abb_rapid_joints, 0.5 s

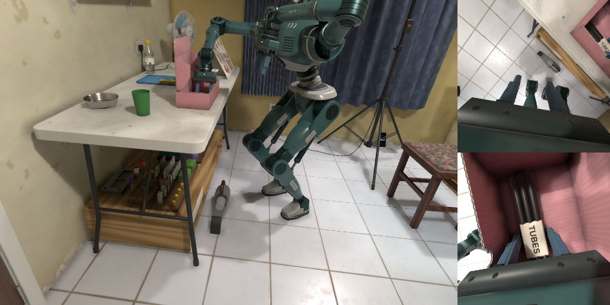R joints 95 32 -115 96 91 -44 3, 506 -72 762, 19 33 -92, 87 -49 0, 53. L joints 131 57 -114 136 101 -79 74, 344 198 939, 21 -1 -98, 0 -100 1, 50. Torso joints 280. Base. Camera 902 1215 1153, -35 -81 -47, -93 37 4
T_ROB_R: MoveAbsJ [95.0,32.1,-115.4,96.2,90.8,-44.4,2.6], vmax, fine, tool0;
T_ROB_R: g_MoveTo 53.3;
T_ROB_L: MoveAbsJ [131.1,57.2,-114.1,135.8,101.5,-79.4,74.5], vmax, fine, tool0;
T_ROB_L: g_MoveTo 50.4;
Set_torso [280.4];
Set_base [0.0,0.0,0.0];

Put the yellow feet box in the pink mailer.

T_ROB_R: MoveAbsJ [97.5,33.0,-114.3,97.6,92.7,-46.7,2.4], vmax, fine, tool0;
T_ROB_L: MoveAbsJ [131.1,57.2,-114.1,135.9,101.4,-79.3,74.5], vmax, fine, tool0;
